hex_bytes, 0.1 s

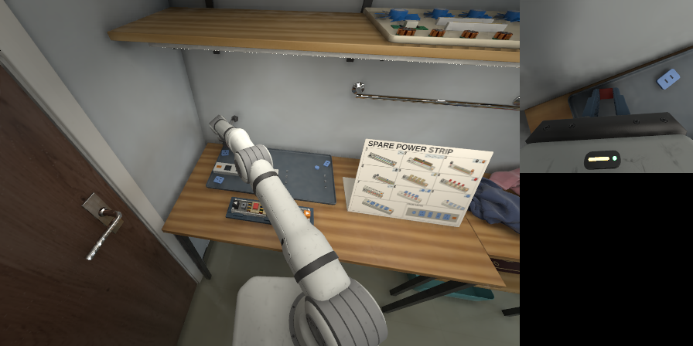R -129 702 831, 21 88 42, 90 0 -44, 25. Base. Camera 726, 0 74 67, 100 0 0

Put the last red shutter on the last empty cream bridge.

84180B776800800800FFF800800800
